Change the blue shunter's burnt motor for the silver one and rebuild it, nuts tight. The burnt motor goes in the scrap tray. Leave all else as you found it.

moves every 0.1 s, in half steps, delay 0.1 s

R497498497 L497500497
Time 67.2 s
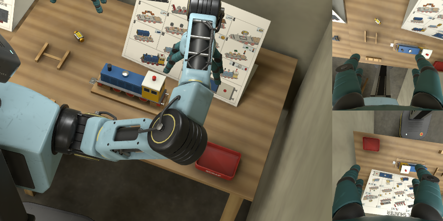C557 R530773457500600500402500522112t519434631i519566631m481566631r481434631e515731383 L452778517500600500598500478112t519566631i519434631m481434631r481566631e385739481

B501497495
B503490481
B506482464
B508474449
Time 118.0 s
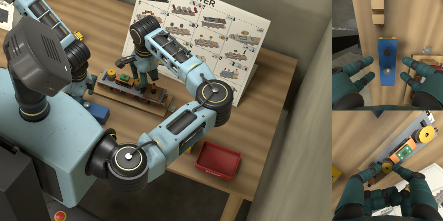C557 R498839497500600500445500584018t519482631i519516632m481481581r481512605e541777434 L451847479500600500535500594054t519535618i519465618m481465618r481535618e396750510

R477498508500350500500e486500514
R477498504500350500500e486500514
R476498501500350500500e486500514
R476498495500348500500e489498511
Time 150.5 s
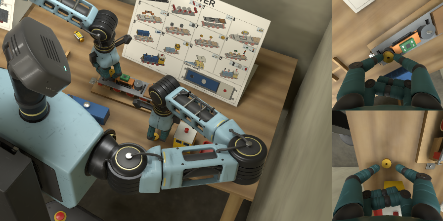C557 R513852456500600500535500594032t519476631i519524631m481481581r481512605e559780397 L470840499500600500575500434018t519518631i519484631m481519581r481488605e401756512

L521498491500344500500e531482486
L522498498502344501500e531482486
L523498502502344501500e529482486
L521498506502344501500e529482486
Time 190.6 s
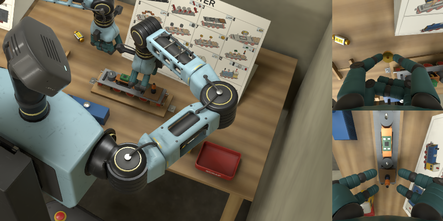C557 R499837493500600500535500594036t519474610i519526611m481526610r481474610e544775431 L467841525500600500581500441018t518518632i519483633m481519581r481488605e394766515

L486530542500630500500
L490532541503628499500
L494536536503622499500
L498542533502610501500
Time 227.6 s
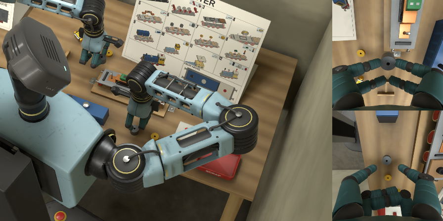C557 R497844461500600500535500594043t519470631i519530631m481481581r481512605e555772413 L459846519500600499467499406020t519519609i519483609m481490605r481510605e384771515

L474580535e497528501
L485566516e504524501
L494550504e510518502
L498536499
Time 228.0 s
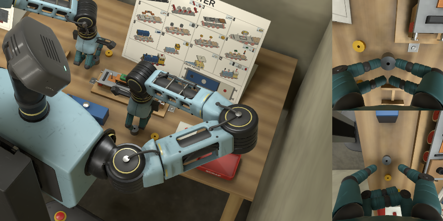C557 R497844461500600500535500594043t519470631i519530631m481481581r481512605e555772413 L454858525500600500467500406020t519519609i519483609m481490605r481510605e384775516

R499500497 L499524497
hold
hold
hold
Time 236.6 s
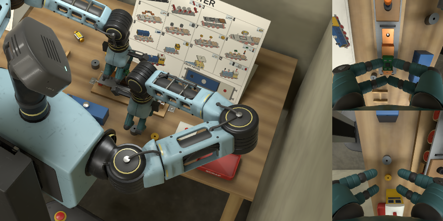C557 R498844460500600500535500594035t519475610i519525610m481525609r481475610e555772413 L479837500500600500466500406012t519514609i519486609m481493605r481507605e405766513

R488490536 L384490528e387490509
R482486557 L368508530m500500499r500500501e372498504
R475480580 L364522530t500495497
R471476600500498500500 L364534528
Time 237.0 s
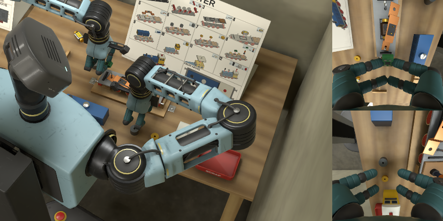C557 R496843465500600500535500594035t519475610i519525610m481525609r481475610e553771417 L463834504501600501466501406012t519514609i519486609m481492606r481507605e389763515

R470476611 L369546528i500508495
R468476614502498501500 L376558526
R470480604 L392570522
R477484586 L414580516
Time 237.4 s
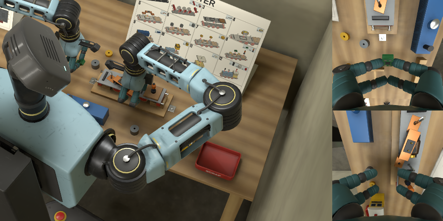C557 R492839482500600499535501594035t519475610i519525610m481525609r481475610e545771429 L442840509501600500466501406012t519514609i519486609m481492605r481507606e367768511

R483492564 L441580509
R489498545 L467570502
R494502528 L486554499
R497502514 L494538498
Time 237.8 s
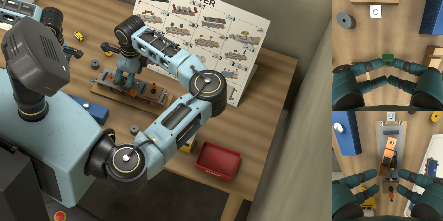C557 R488838496500600499534501594035t519475610i519525610m481525609r481475610e537772438 L430854511500600500466500406012t519514609i519486609m481492605r481507606e358774508

L499524497
hold
hold
L501500498
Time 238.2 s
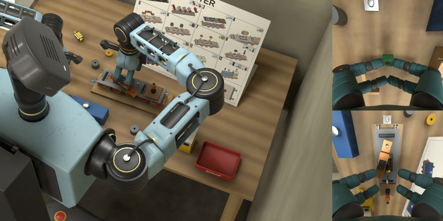C557 R487838497500600500534500594035t519475610i519525610m481525609r481475610e536772438 L430858511500600500466500406012t519514609i519486609m481492605r481507606e359775508

hold
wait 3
L503498497e507494503
Le509494504
Re500496500
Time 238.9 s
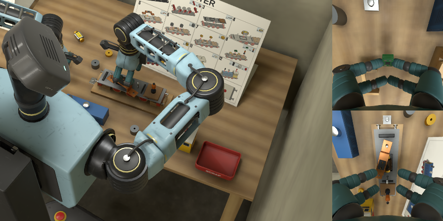C557 R487838497500600500534500594035t519475610i519525610m481525609r481475610e536772438 L430859511500600500466500406012t519514609i519486609m481492605r481507606e359775509

hold
R501500496
hold
hold
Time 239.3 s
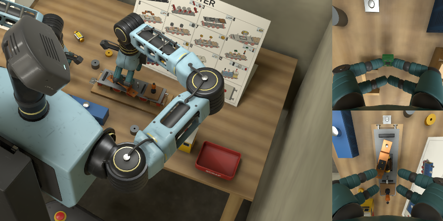C557 R488838497500600500534500594035t519475610i519525610m481525609r481475610e537771438 L430859511500600500466500406012t519514609i519486609m481492605r481507606e360774509

hold
R501498498
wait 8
R510496491 L499506497
R523492485 L499514497
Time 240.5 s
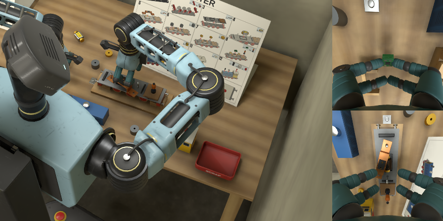C557 R488838497500600500534500594035t519475610i519525610m481525609r481475610e537771438 L430859511500600500466500406012t519514609i519486609m481492605r481507606e360774509

R540486475 L501516496
R556480466500498500500 L501514496
R577472457 L501510496
R591468448e554478429 L501510498
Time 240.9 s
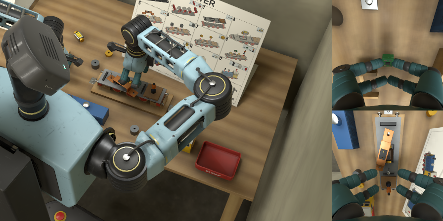C557 R494836493500600501534499594035t519475610i519525610m481525609r481475610e541771434 L430861511500600500466500406012t519514609i519486609m481492605r481507606e361775509

R600464442e557480415 L501510498
R605464440e551484413 L501510498
R602464441e544488416 L501508498
R595468445 L499508497
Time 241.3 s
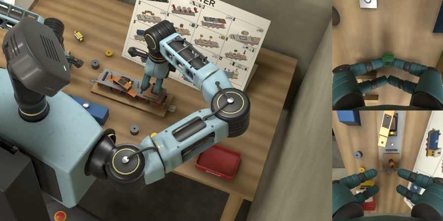C557 R512829484499600501534499594035t519475610i519525610m481525609r481475610e552767418 L431863511500600500466500406012t519514609i519486609m481492605r481507606e361776509

R580472454
R564478463
R545484473
R531488480499500497500
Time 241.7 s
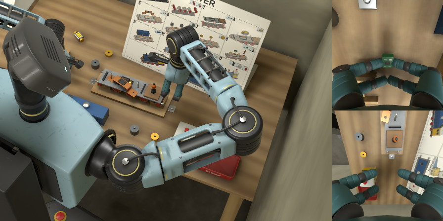C557 R524826478499600501533499594035t519475610i519525610m481525609r481475610e556767407 L431863511500600500466500406012t519514609i519485609m481492605r481507606e361776510

R518492488
hold
hold
hold
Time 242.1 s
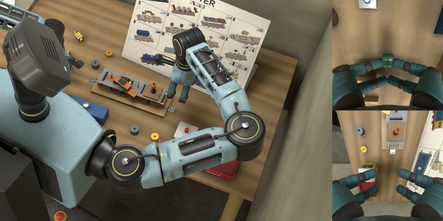C557 R527825476500600501534499594035t519475610i519525610m481525609r481475610e557767405 L431863511500600500466500406012t519514609i519486609m481493605r481507606e361776510

hold
Li500509494m500501500r500499499
hold
R496498500
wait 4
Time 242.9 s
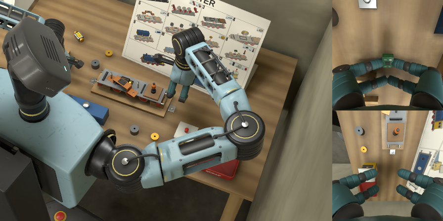C557 R526825476500600501534499594035t519475610i519525610m481525609r481475610e557767406 L431863511500600500466500406012t519514609i519486609m481493605r481507606e361776510

hold
hold
hold
L498498499
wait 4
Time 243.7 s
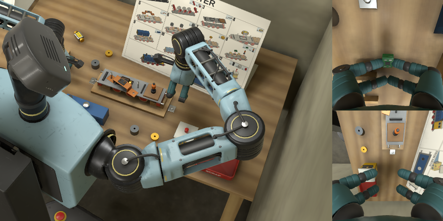C557 R526825476500600501534499594035t519475610i519525610m481525609r481475610e557767406 L431863511500600500466500406012t519514609i519486609m481493605r481507606e361776510

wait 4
Lt500497498i500504497
L498504499t500501500i500501500r500499500
Lt500502500i500498500m500498500r500502500
L499504497t500504500i500496500m500495500r500505500
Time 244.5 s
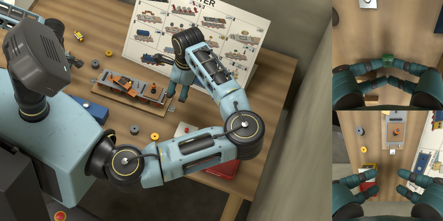C557 R526825476500600501534499594035t519475610i519525610m481525609r481475610e557767406 L431863511500600500466500406014t519515609i519485609m481493605r481507606e361776510

Lt500507500i500492500m500488502r500511501
Li500493500m500485504r500511502
Lt500503500i500497500m500484506r500509503
L499502502m500484507
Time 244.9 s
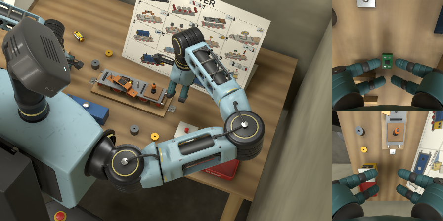C557 R526825476500600501534499594035t519475610i519525610m481525609r481475610e557767406 L430864510500600500466500406028t519522609i519478609m481486604r481517607e361776510

Lt500499500i500501500m500485507
Lm500485508
Lm500484508
Lm500483509
